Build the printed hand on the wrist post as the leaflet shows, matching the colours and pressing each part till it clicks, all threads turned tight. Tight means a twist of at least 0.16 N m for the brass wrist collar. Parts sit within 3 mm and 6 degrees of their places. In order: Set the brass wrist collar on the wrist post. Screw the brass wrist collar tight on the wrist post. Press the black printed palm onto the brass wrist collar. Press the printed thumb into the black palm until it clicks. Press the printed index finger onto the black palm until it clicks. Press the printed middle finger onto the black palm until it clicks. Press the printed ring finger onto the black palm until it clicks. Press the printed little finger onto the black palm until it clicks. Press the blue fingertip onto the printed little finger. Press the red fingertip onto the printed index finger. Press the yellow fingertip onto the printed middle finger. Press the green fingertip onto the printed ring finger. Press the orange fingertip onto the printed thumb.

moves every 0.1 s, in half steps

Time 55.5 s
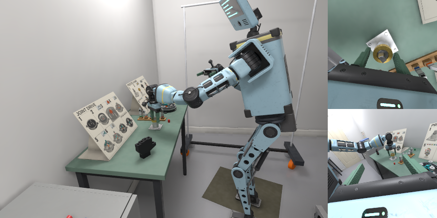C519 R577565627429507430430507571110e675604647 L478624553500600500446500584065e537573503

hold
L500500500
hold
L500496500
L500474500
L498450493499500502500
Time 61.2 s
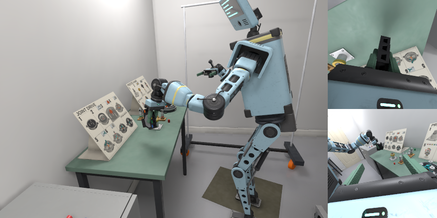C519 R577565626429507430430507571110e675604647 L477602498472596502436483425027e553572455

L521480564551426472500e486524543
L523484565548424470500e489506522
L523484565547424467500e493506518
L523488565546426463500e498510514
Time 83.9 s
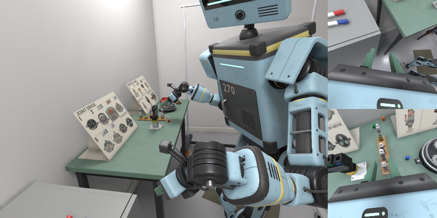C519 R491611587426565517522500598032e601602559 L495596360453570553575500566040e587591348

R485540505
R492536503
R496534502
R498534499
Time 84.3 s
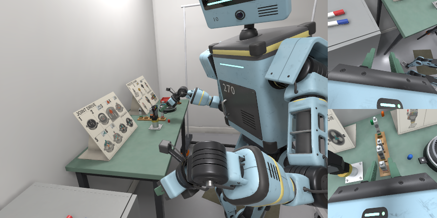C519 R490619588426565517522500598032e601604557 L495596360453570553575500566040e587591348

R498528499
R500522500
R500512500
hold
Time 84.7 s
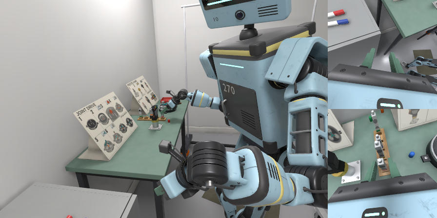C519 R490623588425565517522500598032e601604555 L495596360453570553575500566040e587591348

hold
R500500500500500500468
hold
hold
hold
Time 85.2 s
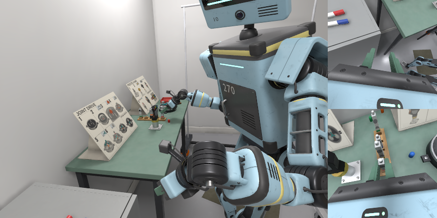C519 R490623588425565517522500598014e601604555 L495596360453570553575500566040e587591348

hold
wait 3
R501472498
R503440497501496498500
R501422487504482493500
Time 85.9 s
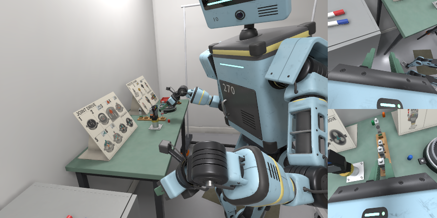C519 R490614587426565515519499598014e601603558 L495596360453570553575500566040e587591348

R500416476503464487500
R501404459502444483500
R502396443503426481500
R502402428501418487500e445426593
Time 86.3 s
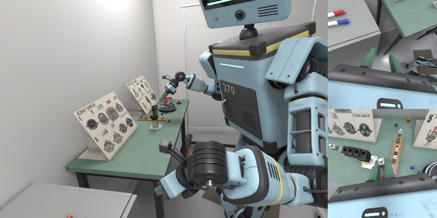C519 R490593576434574485474497596014e595589579 L495596360453570553575500566040e587591348

R503414418497416492500e438440568
R502430403494414498500
R501448392493414502500
R502472382490416505500
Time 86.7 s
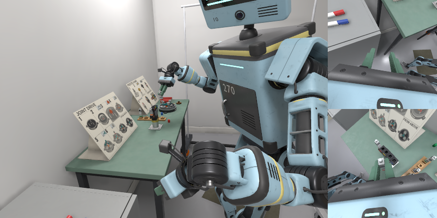C519 R490580554459574447422501562014e581578591 L495596360453570553575500566040e587591348

R503486378486420509500
R503492394484434510500
R500494421485454511500
R500498457491476508500
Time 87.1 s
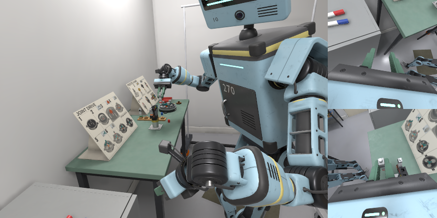C519 R491579534482565427403499523014e569574593 L495596360453571553575500566040e587591348

R501500487496492502500
hold
hold
hold
R470504516
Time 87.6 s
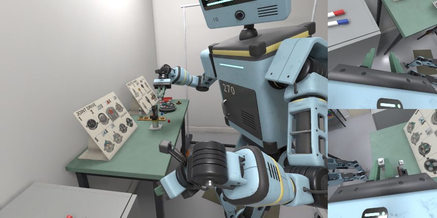C519 R491579533483565426402499522014e568575593 L495596360453570553575500566040e587591348

R443508535500498500500
R435512541
R439516537
R462520522502500501500
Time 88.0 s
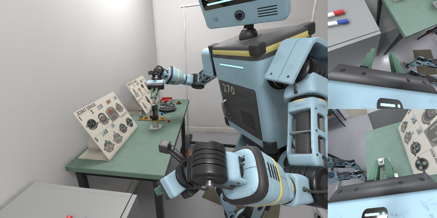C519 R478582541484564425402500520014e559569594 L495596360453571553575500566040e587591348

R484522510
R496524502
R499526502
R500526500
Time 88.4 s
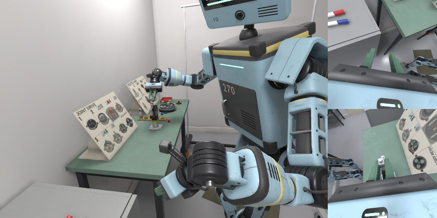C519 R476587542484565425402499520014e558570593 L495596360453570553575500566040e587591348

R500524500
hold
R498524499
hold
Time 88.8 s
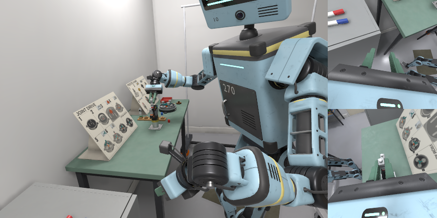C519 R476589543484564425402499520014e559571593 L495596360453570553575500566040e587591348

hold
R498514499
R500520500
R500524500
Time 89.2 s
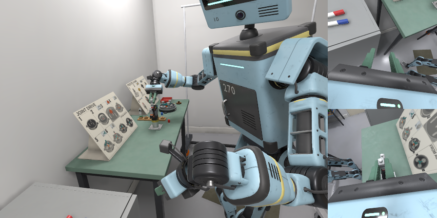C519 R476589543484564425402499520014e559571593 L495596360453570553575500566040e587591348

hold
R498514499
R498506499
R498500499
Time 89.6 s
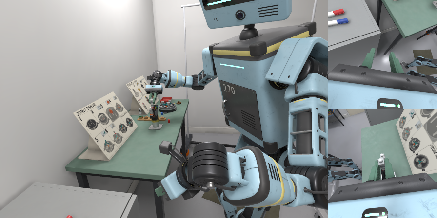C519 R476589543484565425402499520014e559571593 L495596360453570553575500566040e587592348

R499496502
R499494502
hold
hold
hold
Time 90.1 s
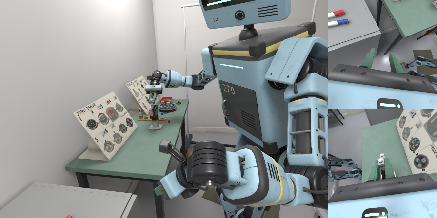C519 R476589542484565425402499520014e559571593 L495595360453570553575500566040e587591348

R499494502500500500514
hold
R500498500
hold
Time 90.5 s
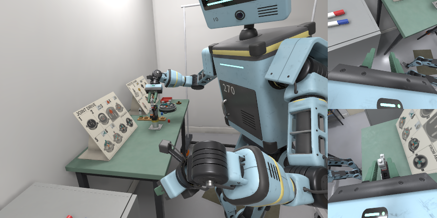C519 R476589543484565425402499520028e559571593 L495596360453570553575500566040e587591348

hold
hold
R500472500
R502446504500504500500
R503454521505520497500
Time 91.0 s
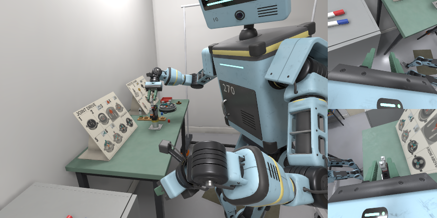C519 R476583543483565426402499522028e558568594 L495596360453570553575500566040e587591348

R504484541512538489500e532498509
R506518561515558486500e555520501
R506544575515574489504e575536494
R510556580514582493500e583544484
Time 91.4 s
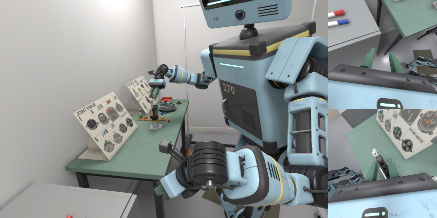C519 R477585555461574445419502559032e569572594 L495595360453570553575500566040e587591348

R510558583511584496500
R510554583506584502500
R510554583502584507500
R511552581498582514500
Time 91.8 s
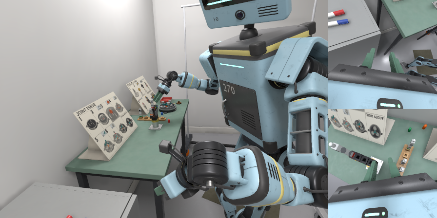C519 R479597574437575482470498595032e586582588 L495596360453570553575500566040e587591348

R512550580497578519500
R510542565497564519500
R507530546498546517500
R503516524499524510500
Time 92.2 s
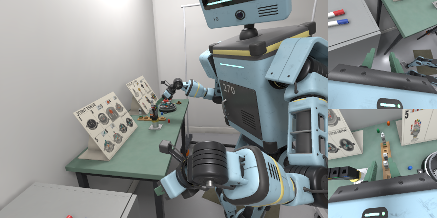C519 R482605589426566514518500598032e595595574 L495596360453570553575500566040e587591348

hold
R498502499500502500500
hold
hold
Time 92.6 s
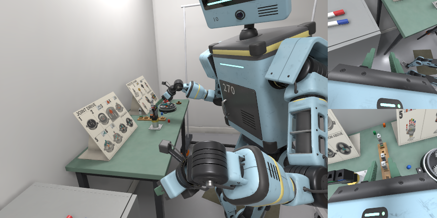C519 R482606589426565517522500597032e595596572 L495596360453570553575500566040e587591348

hold
R489518501
R480536501
R482540503
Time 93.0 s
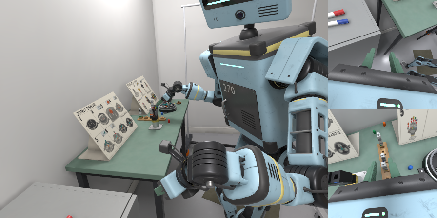C519 R480610590426565517522500597032e593597571 L495596360453570553575500566040e587591348

R489536501
R496536499
R498534499
R500528500
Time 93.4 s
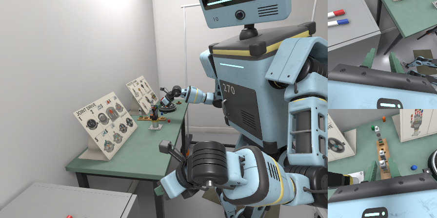C519 R479618590426565517522500597032e593599568 L495596360453570553575500566040e587591348

R500522500
R500512500
hold
hold
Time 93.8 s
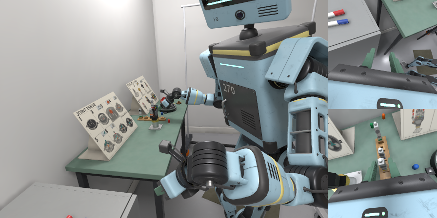C519 R479621590426565517522500597032e593600567 L495596360453570553575500566040e587591348

R500500500500500500468
hold
hold
hold
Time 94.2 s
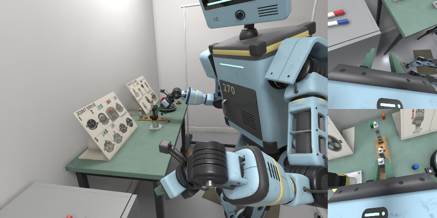C519 R479621590426565517522500597014e593600567 L495596360453570553575500566040e587591348

hold
hold
R501472498
R501442496501496498500
R503426487502480491500
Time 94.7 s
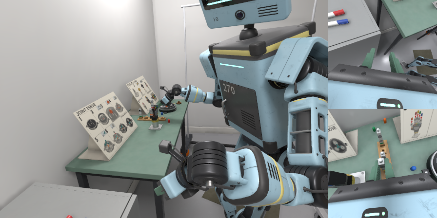C519 R479613589426565515519499598014e593598570 L495596360453570553575500566040e587591348

R507424474503460484500
R510420458503440481500e483424586
R513416448503426481500e473420580
R514416441499418486500e463426566
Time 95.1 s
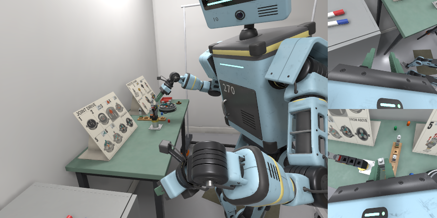C519 R481595579435575484472497596014e589583587 L495596360453570553575500566040e587591348

R517416435495414493500e457438550
R518426431493416499500e453454533
R519436424490416505500
R523452416488416508500
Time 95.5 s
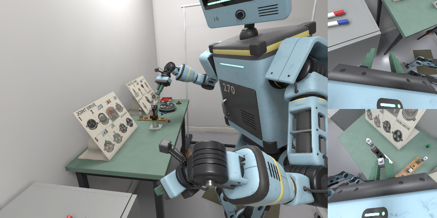C519 R485580563459573445421501561014e579572595 L495596360453570553575500566040e587591348

R524466415486420509500
R522478426486434509500
R517488444488452508500
R511496467492474506500
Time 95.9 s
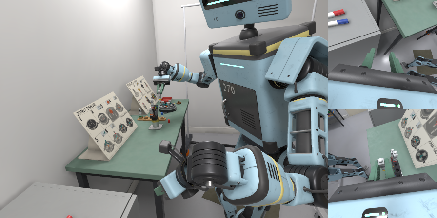C519 R490576548483565426402499521014e570569596 L495596360453570553575500566040e587591348

hold
hold
hold
hold
R470506501
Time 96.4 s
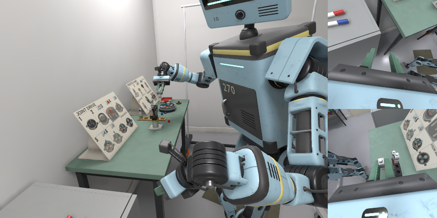C519 R490576548484564425402499520014e570569596 L495596360453570553575500566040e587591348

R445512502
R442514503
R453518502
R473520500
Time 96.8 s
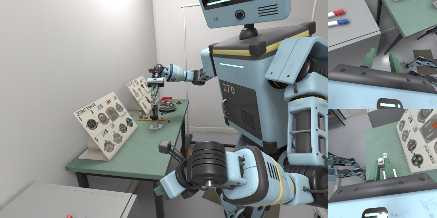C519 R478579548484564425402499520014e561563597 L495596360453571553575500566040e587591348

R489522501
R497524500
R500524500
R500524500501500498500
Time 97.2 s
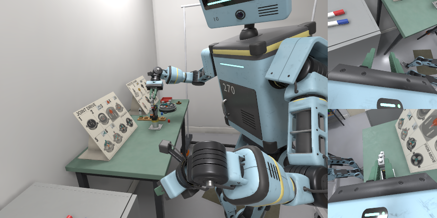C519 R477584548484564425402499520014e561565596 L495596360453570553575500566040e587591348

R499524502
R497518500
hold
hold
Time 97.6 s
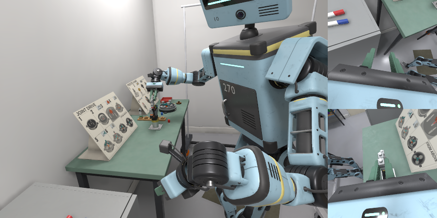C519 R477586548484564425402499520014e561565596 L495596360453570553575500566040e587591348

hold
R499516502
R500522500
R500524500
hold
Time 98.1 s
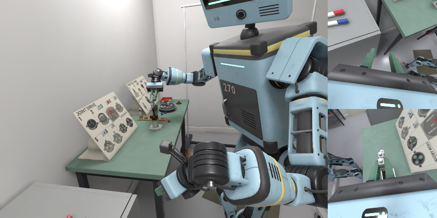C519 R477586548484564425402499520014e561565596 L495596360453570553575500566040e587591348

R497516500
R499506502
R499500502
R499496502
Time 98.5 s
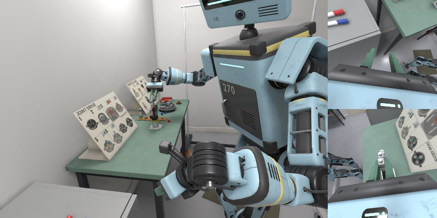C519 R477586548484564425402499520014e561566596 L495596360453570553575500566040e587591348

hold
R499494502
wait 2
R499494502500502500514
hold
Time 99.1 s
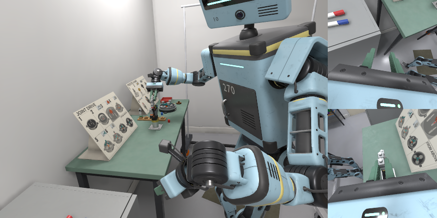C519 R477586548484564425402499520015e561566596 L495595360453570553575500566040e587591348

hold
hold
hold
hold
hold
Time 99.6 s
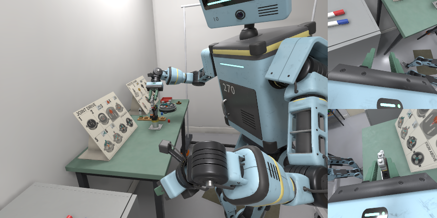C519 R477586548484564425402499521028e561565596 L495596360453570553575500566040e587591348

R500472500
R497442503501502498500
R490442518505514497500
R478464537509530492500
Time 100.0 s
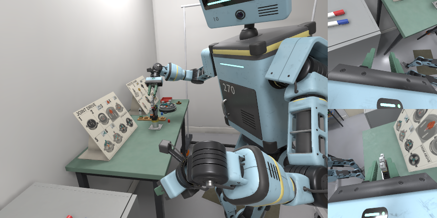C519 R476577550481566427403500525028e560561598 L495596360453570553575500566040e587591348

R463510561515554489500
R453550578518574489504
R449570586514582491500
R448572587510586495500
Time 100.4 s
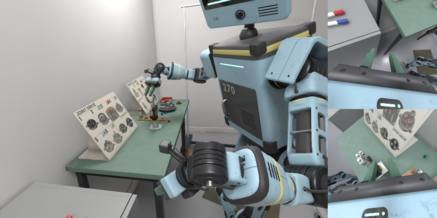C519 R467584565456575451427502568032e565561599 L495596360453570553575500566040e587591348

R449572588507588501500
R452570588505588507500
R452568588502586515500e510548479
R455566585499582520500
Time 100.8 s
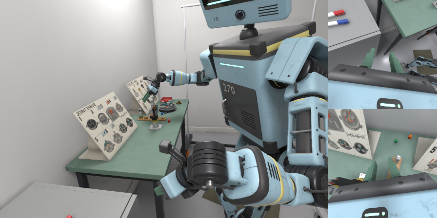C519 R456599585433574491483497599032e568568596 L495596360453570553575500566040e587591348

R462554571497568521500
R472536550499550520500
R486522525498528511500
hold
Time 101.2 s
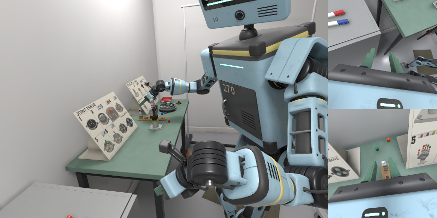C519 R450607596426565516522500598032e567580589 L495596360453570553575500566040e587591348

R500502500502502501500
hold
hold
hold
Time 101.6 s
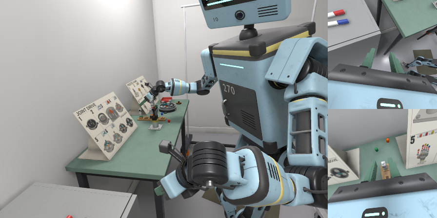C519 R450607596425564518523500597032e567580589 L495596360453570553575500566040e587591348

R489520501500498500500
R480538501500496500500
R482542503500496500500
R489536501500496500500
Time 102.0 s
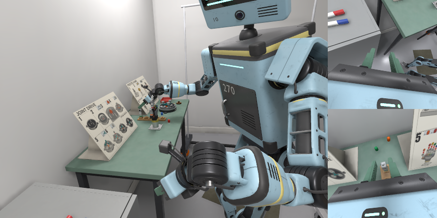C519 R447614597425564516521500598032e564581587 L495596360453570553575500566040e587591348

R496536499
R498534499
R500530500
R500522500
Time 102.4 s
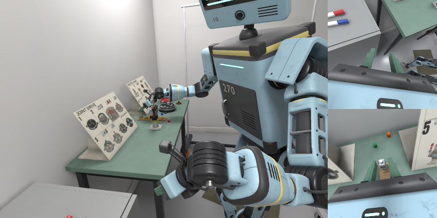C519 R446621597425564515520500598032e564584585 L495596360453570553575500566040e587591348

R500512500
hold
hold
R500500500500500500468
hold
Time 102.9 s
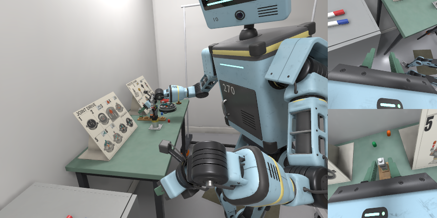C519 R446623597425564515520500598031e564584585 L495596360453570553575500566040e587591348

hold
hold
hold
hold
R501472498
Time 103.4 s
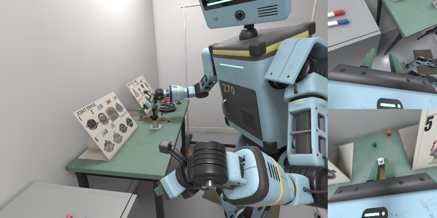C519 R446623597425564515520500598014e564584585 L495596360453570553575500566040e587591348

R504440498500496497500
R512420492501482493500
R521416482503466487500
R532408467503448484500e510422549
